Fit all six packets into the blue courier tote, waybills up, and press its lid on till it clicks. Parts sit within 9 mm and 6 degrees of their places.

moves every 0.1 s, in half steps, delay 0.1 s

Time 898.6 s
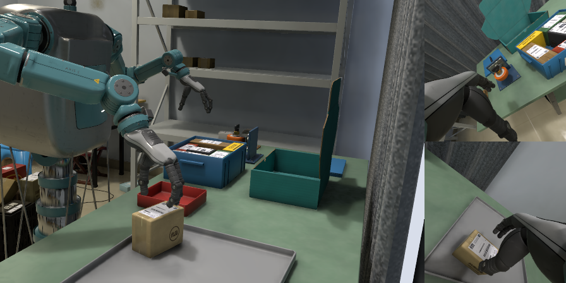C513 R479576452501600500581500441068t515505624i521588625m504588625e391507448 L486564667500600500402500521096t515512623i521394624m504394625e402541703

R500530500
R500534500t500503500i500497500m501498500e510502502
R500530503t500504500m501499500
R501522501t501508500i500495500m500497500
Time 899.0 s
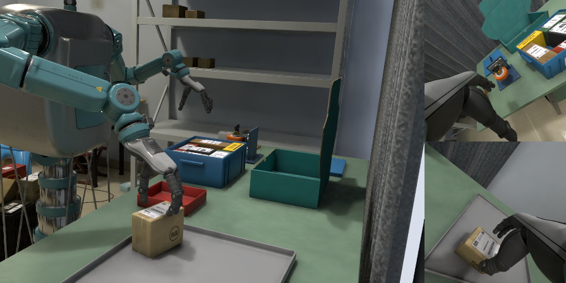C513 R479582452499600500581501441067t515505624i521588625m504588625e393509448 L486564667500600500402500521096t515512623i521394624m504394625e402541703

R500514500t500501500i500499500m500499500
Rm500499500
hold
Rt500503500i500497500m500497500
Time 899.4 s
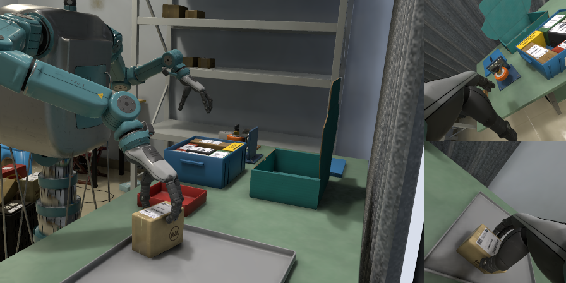C513 R480585452499600500581500441061t515509624i521585625m504586625e394509448 L486564667500600500402500521096t515512623i521394624m504394625e402541703

Rt500505500i500495500m500495500
Ri500495500m500495500
Rt500504500i499500500m500495500
Rt500503500i500498500m500499500
